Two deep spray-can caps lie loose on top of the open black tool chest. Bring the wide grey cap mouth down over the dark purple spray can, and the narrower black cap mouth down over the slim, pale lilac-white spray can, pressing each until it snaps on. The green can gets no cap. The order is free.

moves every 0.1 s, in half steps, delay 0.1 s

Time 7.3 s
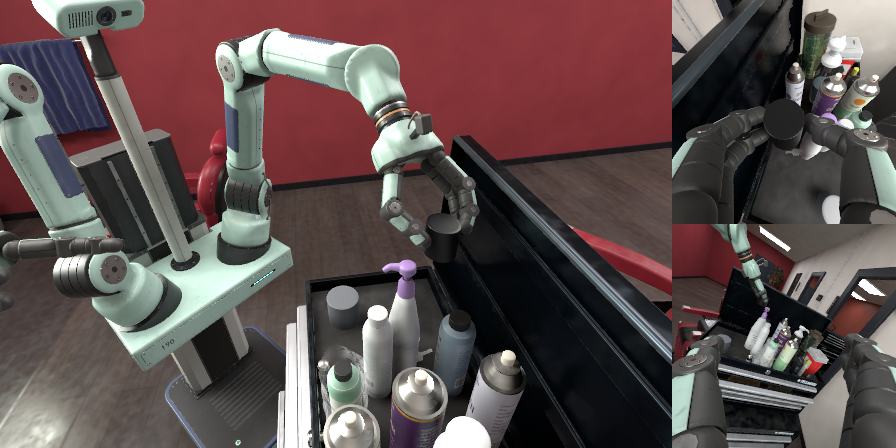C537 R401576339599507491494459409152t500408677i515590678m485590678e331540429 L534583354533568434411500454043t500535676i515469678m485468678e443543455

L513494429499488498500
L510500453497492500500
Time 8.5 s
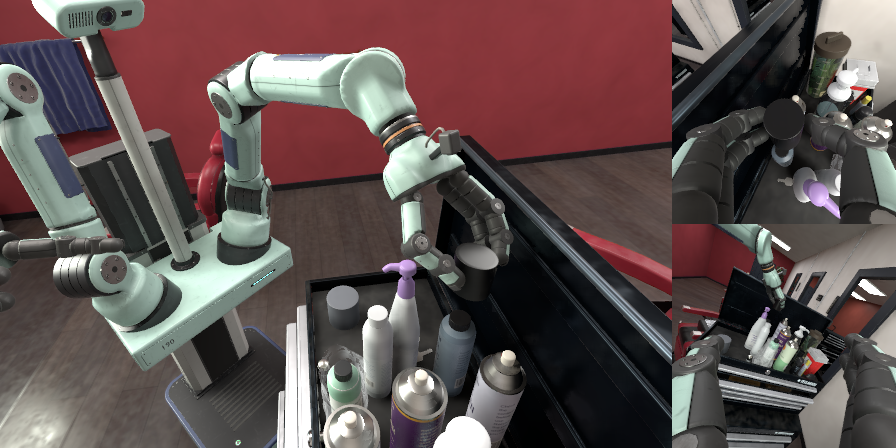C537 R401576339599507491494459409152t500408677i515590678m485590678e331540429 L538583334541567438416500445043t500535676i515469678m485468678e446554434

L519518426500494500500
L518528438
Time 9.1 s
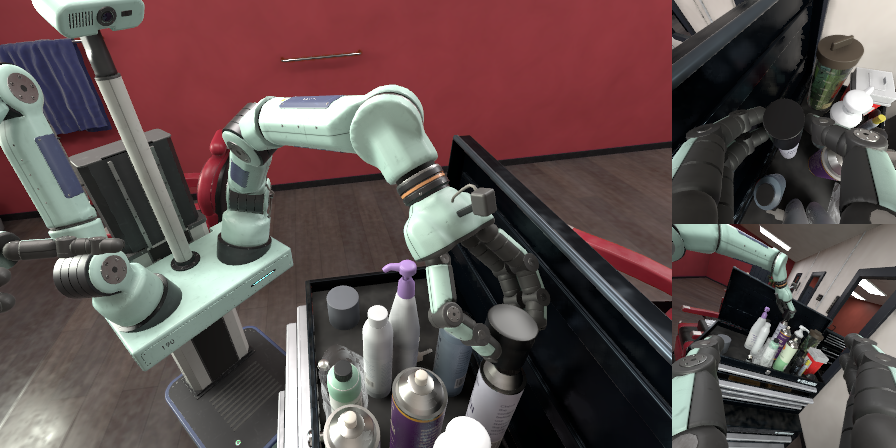C537 R401576339599507491494459409152t500408677i515590678m485590678e331540429 L543592317544567440419501442044t500535676i515469678m485468678e453567420

L505528496
L502518496
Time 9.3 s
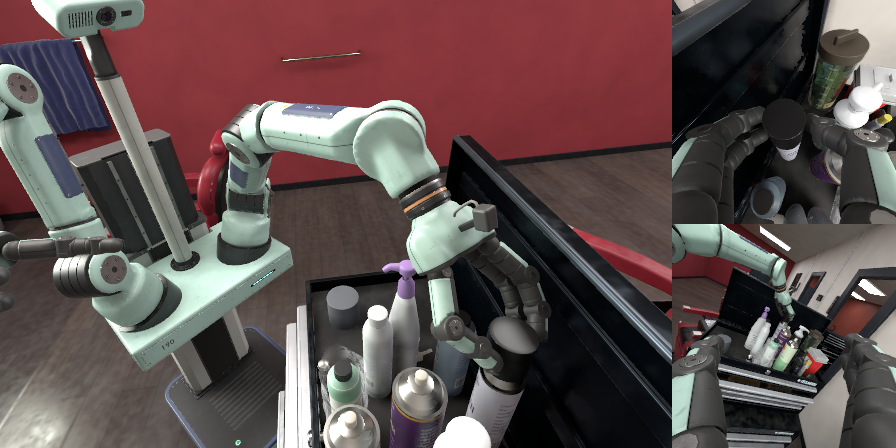C537 R401576339599507491494459409152t500408677i515590678m485590678e331540429 L544596316544567440419501442045t500536676i515468678m485467678e452567420

L500510497
L500504500
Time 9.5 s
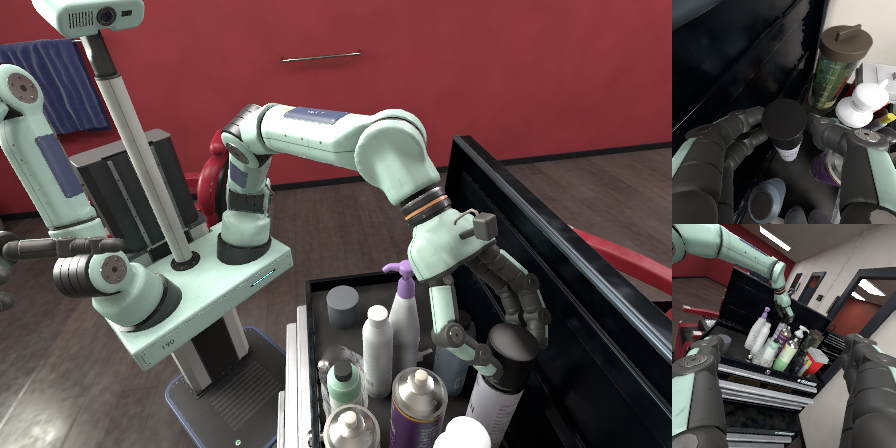C537 R401576339599507491494459409152t500408677i515590678m485590678e331540429 L544598316544567440419501442046t500536676i515468678m485467678e452567420

L500502500
hold
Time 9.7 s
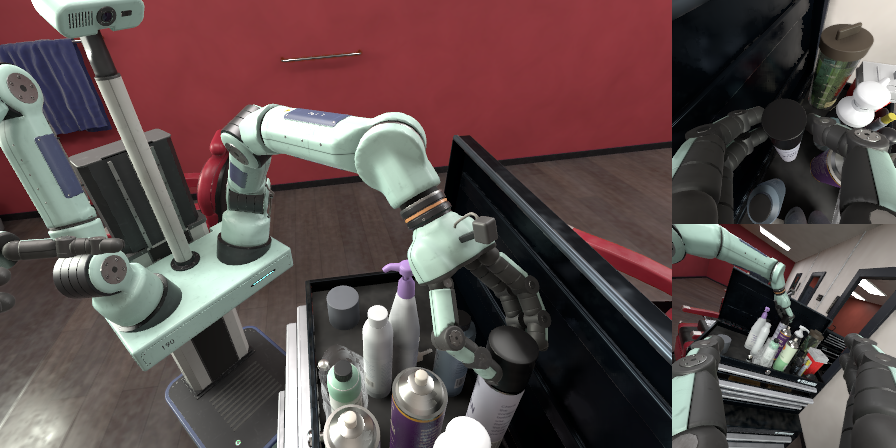C537 R401576339599507491494459409152t500408677i515590678m485590678e331540429 L544598316544567440419501442047t500537676i515467678m485466678e452567420

L500500500
Lt500489497i500508498m500509497
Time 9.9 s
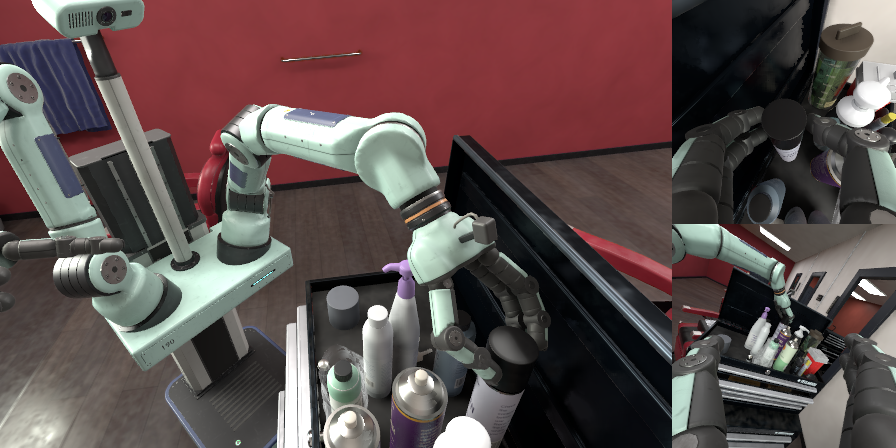C537 R401576339599507491494459409152t500408677i515590678m485590678e331540429 L544598315544567440419501442048t500537676i515467678m485466678e452567420

L501504502t500486497i500510498m500512497
L503510500t500485496
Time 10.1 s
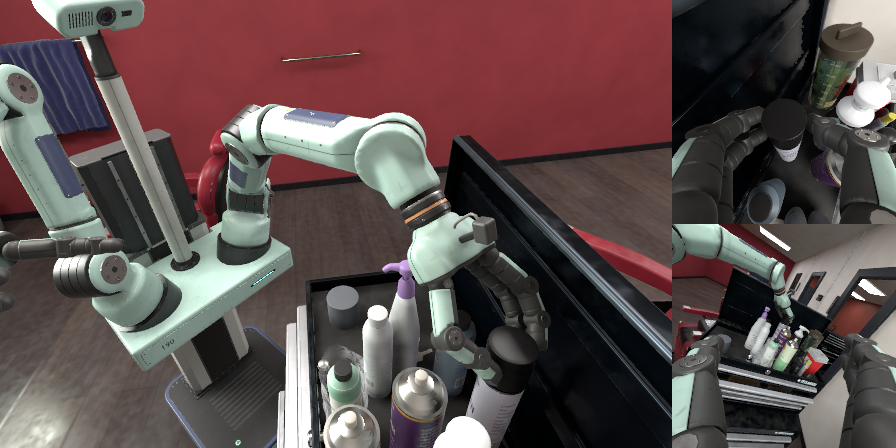C537 R401576339599507491494459409152t500408677i515590678m485590678e331540429 L544598316544567440419501442047t500537676i515467678m485466678e452567420

L503516497
L503520497i500511497
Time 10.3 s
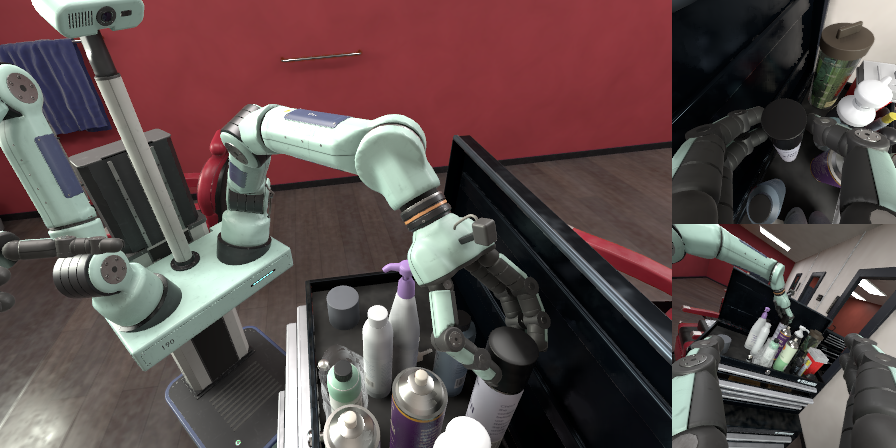C537 R401576339599507491494459409152t500408677i515590678m485590678e331540429 L544599316544566440419501442047t500537676i515467678m485466678e452567420

L503524497
L505530496
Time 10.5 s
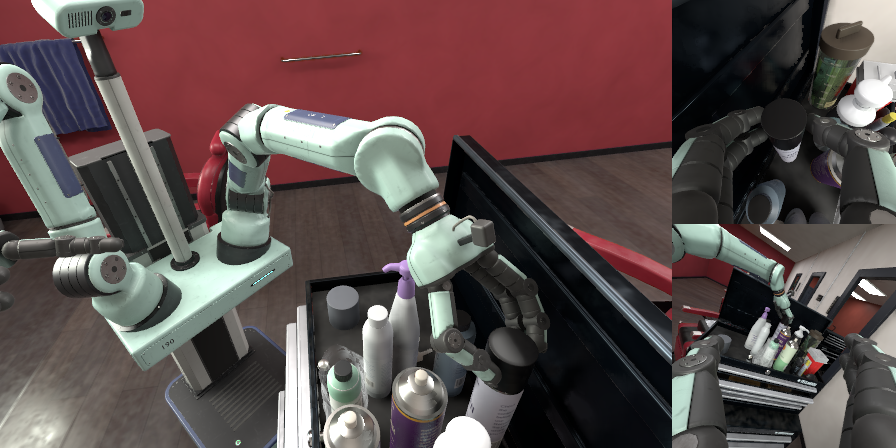C537 R400576339599507491494459409152t500408677i515590678m485590678e331540429 L544599315544566439419501442047t500537676i515468678m485467678e452567420

L505532496
L505530496
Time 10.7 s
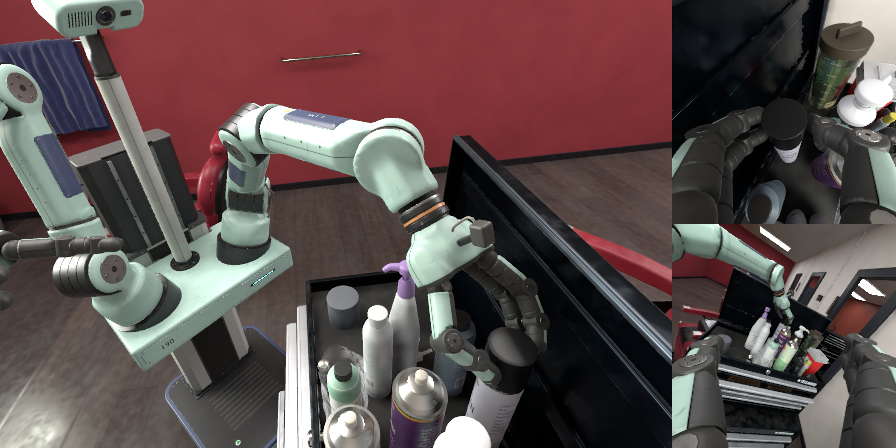C537 R400576340599507491494459409152t500408677i515590678m485590678e331540429 L544599315544566439419501442047t500537676i515468678m485467678e452567420

L505522496
L504512499
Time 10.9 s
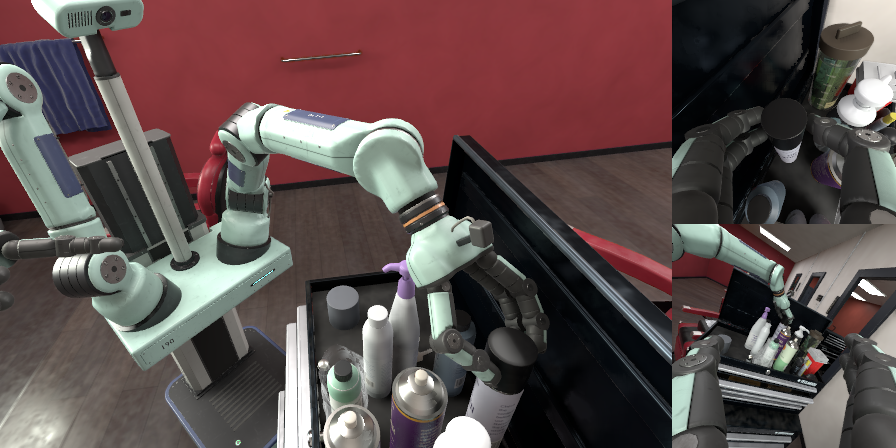C537 R400576339599507491494459409152t500408677i515590678m485590678e331540429 L544599315544566439419501442047t500537676i515468678m485467678e452567420

L503502500
L503494500
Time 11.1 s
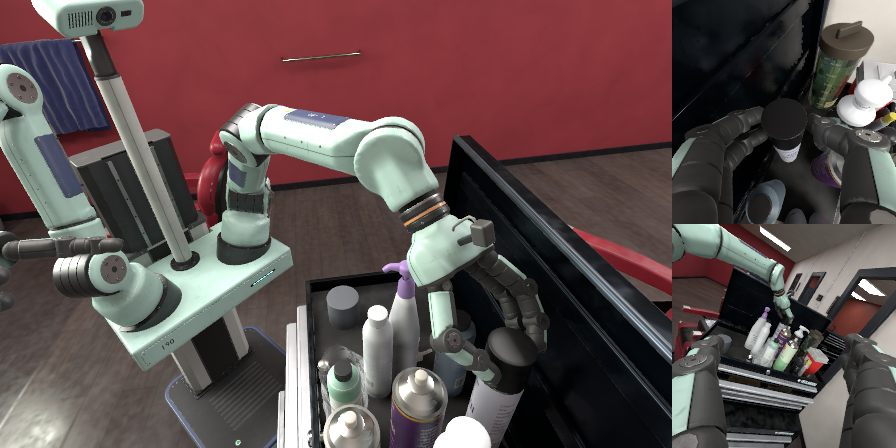C537 R401576339599507491494459409152t500408677i515590678m485590678e331540429 L544599316544567440419501442047t500537676i515468678m485467678e452567420

L503490500
L503488500
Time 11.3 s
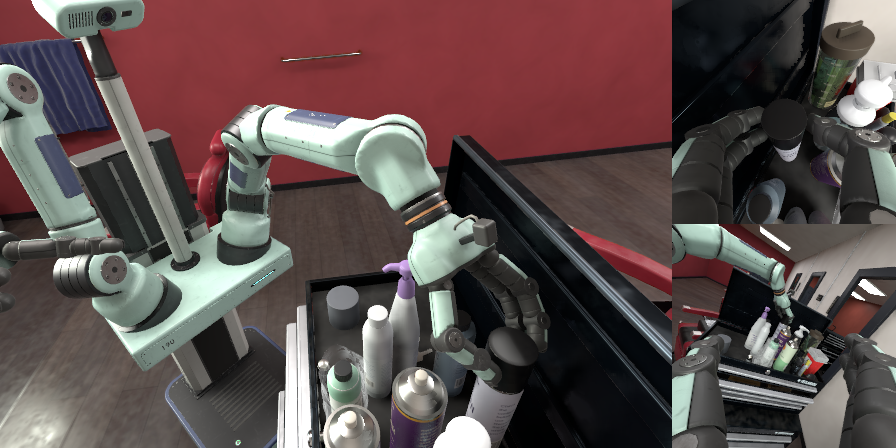C537 R401576339599507491495459409152t500408677i515590678m485590678e331541429 L544598315544567440419501442047t500537676i515468678m485466678e453568420

L498490501
hold
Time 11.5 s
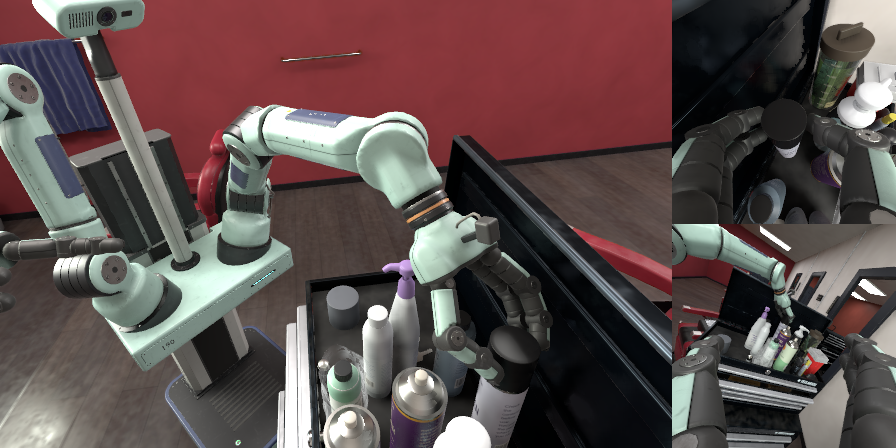C537 R401576339599507491495459409152t500408677i515590678m485590678e331541429 L544598315544567440419501442047t500537676i515468678m485466678e453568420

hold
hold
